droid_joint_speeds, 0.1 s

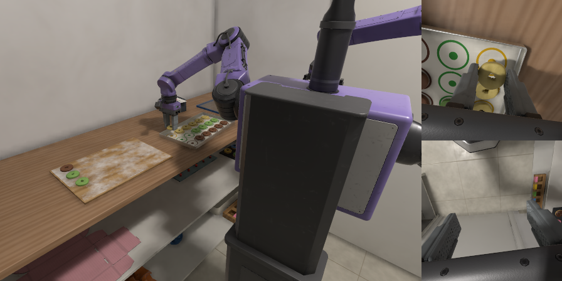R joints 144 8 69 100 116 90 -132, 355 56 267, 0 0 -100, 0 100 0, 94. L joints 122 20 -71 103 81 -66 -91, 227 653 56, 1 0 -100, -1 100 0, 38. Torso joints 692. Base. Camera -547 -98 534, 74 50 -46, 57 -82 2

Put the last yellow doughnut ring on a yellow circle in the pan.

[-0.01, -0.01, 0.00, -0.01, 0.00, 0.00, 0.00, 0.00, -0.19, 0.17, 0.21, -0.06, 0.13, 0.21, -0.18, 0.61, 0.002, 0.000, 0.000, 0.00]
